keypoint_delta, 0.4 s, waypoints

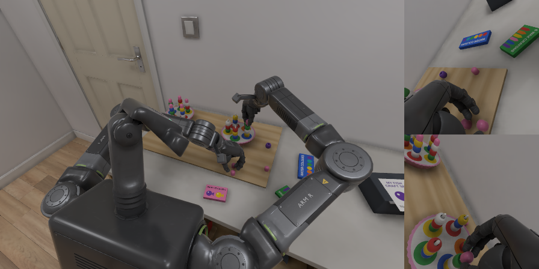R 161 511 691, 0 100 0, -17 0 99, 13, tips 15 32 124, 24 60 125, 6 60 125, -10 41 62, -22 40 56. L 76 594 510, 0 100 0, -93 0 -37, 25, tips 15 -27 124, 24 -67 126, 6 -67 126, -10 -40 66, -22 -39 59. Base. Camera 1403, -4 64 77, 100 7 0

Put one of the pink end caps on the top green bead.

R501506500498500504500500495t500502500i500498500m500499500r500500500l501499502 L500499500503501502495501499t500500500i500501500m500500500r500500500l500500500 B500500500
